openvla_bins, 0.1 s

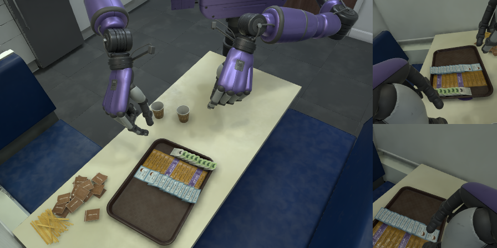R -162 8 1114, 45 63 63, -47 77 -44, 4, tips 26 58 218, 37 106 220, 10 71 112, -17 66 103, -38 66 96. L 117 -98 1201, -29 54 79, 11 -80 59, 4, tips 26 -58 218, 37 -106 220, 10 -71 112, -17 -65 104, -37 -66 95. Camera 1078, -5 -64 -77

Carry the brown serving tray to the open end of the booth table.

131 142 116 128 136 131 6 128 128 128 128 128 128 128 128 128 128 128 128 128 128 128 114 130 126 129 126 133 7 128 128 128 128 128 128 128 128 128 128 128 128 128 128 128
